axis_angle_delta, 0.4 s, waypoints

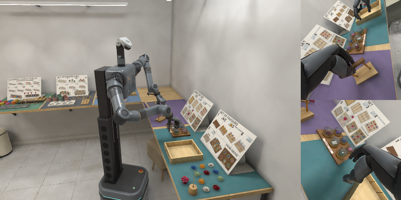R 497 -83 110, -1 -2 -100, 64 76 -2, 59, tips 16 9 124, 27 84 125, 6 84 125, -13 40 67. L 335 257 130, 1 1 -100, -88 47 0, 11, tips 16 -33 123, 25 -61 124, 6 -61 124, -13 -41 58. Base. Camera 652 -1449 871, -23 91 -35, 97 24 -1

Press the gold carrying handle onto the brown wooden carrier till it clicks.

right position: 0.0 0.0 0.0; gripper: 5.9; thumb: 0.0 0.0 0.0; index: 0.0 0.0 0.0; middle: 0.0 0.1 0.0; ring: 0.0 0.0 -0.1
left position: 0.0 0.0 1.9; gripper: 0.0; thumb: 0.2 -1.0 -0.3; index: 0.0 0.5 -0.2; middle: 0.0 0.4 -0.2; ring: 0.0 0.0 0.0
base: 0.0 0.0 0.0
